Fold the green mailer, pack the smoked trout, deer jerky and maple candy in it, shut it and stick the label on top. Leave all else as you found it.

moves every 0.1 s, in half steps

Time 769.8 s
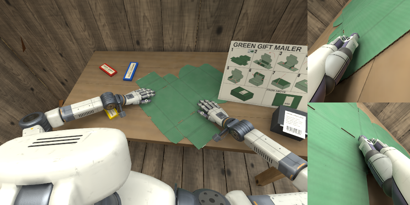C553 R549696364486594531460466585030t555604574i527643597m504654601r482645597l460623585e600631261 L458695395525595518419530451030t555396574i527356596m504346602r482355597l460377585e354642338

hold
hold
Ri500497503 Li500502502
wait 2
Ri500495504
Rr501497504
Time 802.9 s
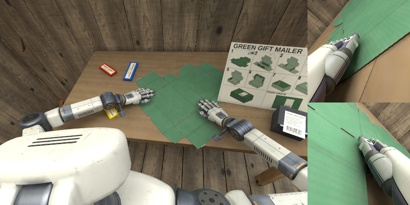C553 R549695365486594531459466585029t555604574i527643597m505653602r482648595l460623585e600631261 L458695395525595517419531450029t555396574i526357598m504347602r482355597l460377585e354642338

Rm500476519 Li501500500m494520517
Ri500499502
Li500500499
hold
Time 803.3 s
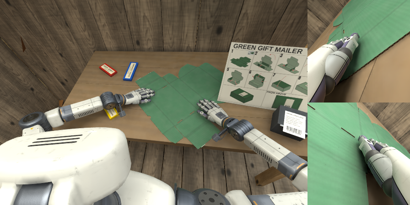C553 R549695365486594531459466585030t555604574i527644597m504653602r482648595l460623585e600631261 L458695395525595517419530450029t555396574i527357597m504347602r483355597l460377585e354642338

Ri500497503
Ri500498502 Li501500499
Ri500498502 Li501500498m494520517
Ri500499501 Li501499497
Ri500499500 Li501499496
Ri500499500 Li501498495
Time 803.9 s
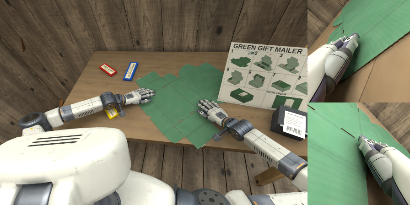C553 R549695365486594531459466585029t555604574i527643598m504653602r482648595l460623585e600631261 L457695395525595517419530450030t555396574i527356596m504346602r482355597l460377585e354642338

Ri500499500 Li501497494
Ri500499500m500477520 Li499500500
Ri500500499 Li499502503
Ri500500498 Li499502504
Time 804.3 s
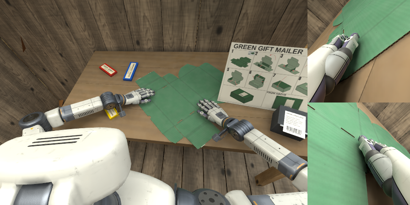C553 R549695365486594531459466585030t555604574i527643598m505653602r482648595l460623585e600631261 L457695395525595517419530450030t555396574i527356595m504346602r482355597l460377585e354642338

Ri500501496m500478519 Li500502503r500501500
R506530499i500502496m500477519 Li500501502
Ri500503494
Ri500500499m499476520
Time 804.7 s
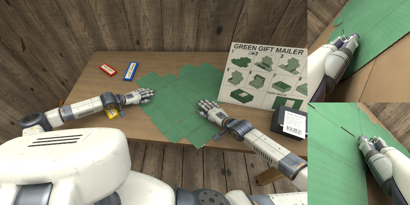C553 R549696365487594531459466585031t555604574i527645593m505654601r482648595l460623585e600631261 L457695395525595517419530450030t555396574i527356596m504346602r482355597l460377585e354642338

Ri500498503
Ri500499503m498477519
Ri500499503
Rm498476519
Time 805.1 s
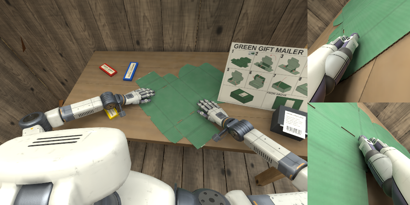C553 R549696365487594531459466585031t555604574i527645595m505654601r482648595l460623585e600631261 L457695395525595517419530450030t555396574i527356596m504346602r482355597l460377585e354642338

Rm498476520
Ri500499501 Li500501502
Ri500498502m498476520 Lm494521518
Ri500499501m498475520 Li500501501
Ri500498502 Li500504504
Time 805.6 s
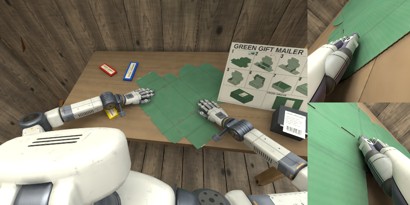C553 R549696365487594531459466585030t555604574i527644596m505654601r482648595l460623585e600631261 L457695395525595517419530450030t555396574i527356597m504346602r482355597l460377585e354642338

Li500501501
Ri500498502m498475520
Ri500498502m498475521 Li500500499
hold
Ri500498503 Li500500499
Ri500497503 Li500500498
Ri500498503 Li500500498m495520517
Li500500498
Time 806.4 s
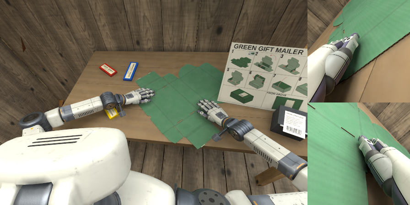C553 R549696365487594531459466585030t555604574i527644596m504654602r482648595l460623585e600631261 L457695395525595517419531450029t555396574i527357598m504347602r482355597l460377585e354642338

Li501500497m495519517
Ri501498502 Li501499496
Ri501499501
Li500497495m494519517r500499500
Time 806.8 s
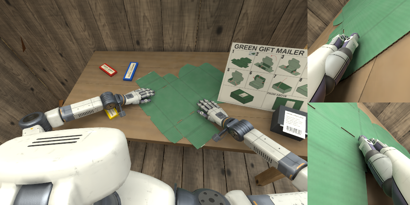C553 R549696365487594531459466585030t555604574i527644597m504653602r482648595l460623585e600631261 L457695395525595517419530450030t555396574i527356595m504346601r482355597l460377585e354642338

Ri500498502 Li500499500m494521518
Li500499501r500501502
Ri500497503 Lr500501501
Li499502504m495520517r500501501
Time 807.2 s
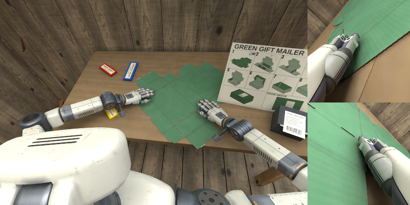C553 R549696365487594531459466585030t555604574i527644596m504654602r482648595l460623585e600631261 L457695395525595517419530450031t555396574i527354594m504346601r482354597l460377585e354642338

hold
Lm495521518
Li500500499
hold
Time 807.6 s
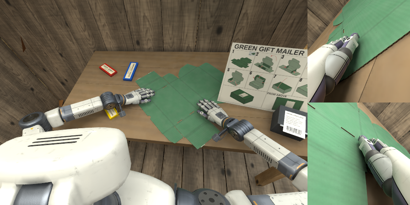C553 R549696365487594531459466585030t555604574i527643597m504653602r482648595l460623585e600631261 L457695395525595517419530450030t555396574i527356596m504346601r482354597l460377585e354642338

Li500500499r500501500
Li500501500m495521518
Rm498475520 Lr500501501
Li500500499
Lm495521518r500500501
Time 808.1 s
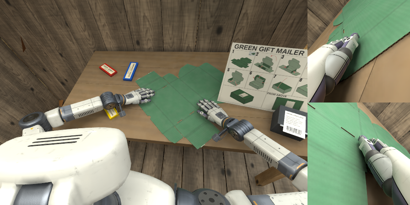C553 R549696365487594531459466585030t555604574i527643597m504653602r482648595l460623585e600631261 L457695395525595517419530450030t555396574i527356597m504346602r482355597l460377585e354642338

hold
Li501500498
Li501500498
Li501499497r500500499
Li500498496m495522518
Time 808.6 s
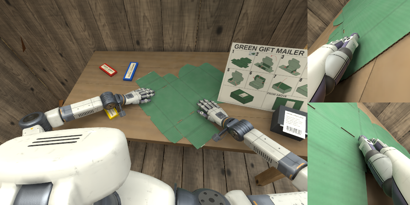C553 R549695365487594531459466585030t555604574i527643597m504653602r482648595l460623585e600631261 L457695395525595517419530450030t555396574i527356597m504346602r482355597l460377585e354642338

Li501497495r499500500
Li501497494r500500501
Li501497493
Li500497494
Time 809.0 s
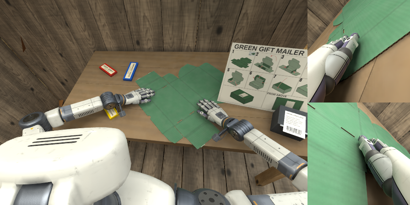C553 R549695365487594531459466585030t555604574i527643597m504653602r482648595l460623585e600631261 L457695395525595517419530450031t555396574i528354594m504346601r482354597l460377585e354642338

Rm498476519 Li499501501r500499499
Ri500498503 Li499502504r500500499
Lr500500499
Li500503503r500501501
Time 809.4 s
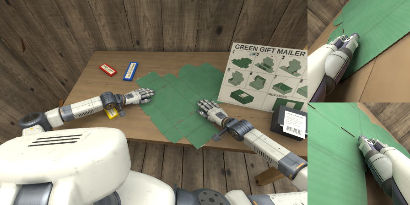C553 R549696365487594531459466585030t555604574i527644597m504653602r482648595l460623585e600631261 L457695395525595517419530450031t555396574i527355595m504346601r482354596l460377585e354642338

Ri500499502
Li500501501
Ri500497503 Li500501502
hold
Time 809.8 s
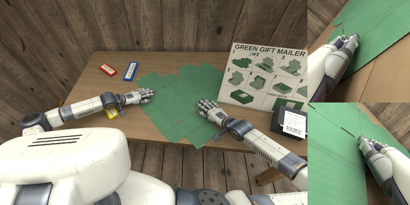C553 R549695365486594531459466585030t555604574i527643597m504653602r482648595l460623585e600631261 L457695395525595517419530450030t555396574i527356596m504347602r482355597l460377585e354642338

Ri500498502
Lm495522519
Ri501499501 Li500501501
Ri501499500
Rm498477519
Ri501499500
Ri500499499
Ri500499499m498478519
Ri501500498
Ri501501497
Ri501502496m498478518
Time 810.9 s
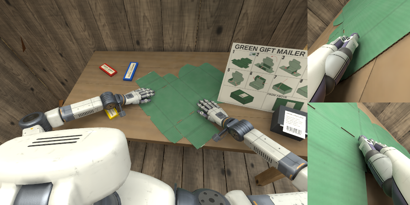C553 R549696365486594531459466585030t555604574i527644596m504654602r482648595l460623585e600631261 L457695395525595517419530450030t555396574i527356597m504346602r482355597l460377585e354642338

Ri501502495m498478518 Li500502502
Ri501503494
Ri501502495
Ri501503493
Rm497476520 Lm496523518
Ri500501498
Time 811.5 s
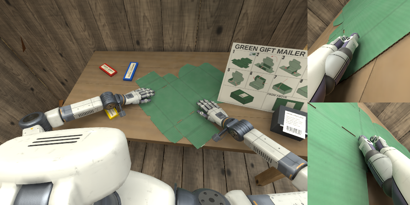C553 R549696365487594531459466585032t555604574i528647590m504655600r482648595l460623585e600631261 L457695395525595517419531450029t555396574i527357597m504347602r482355597l460377585e354642338

Ri499499503
Ri499498504m498475521 Lm495522518
Ri499496506
hold
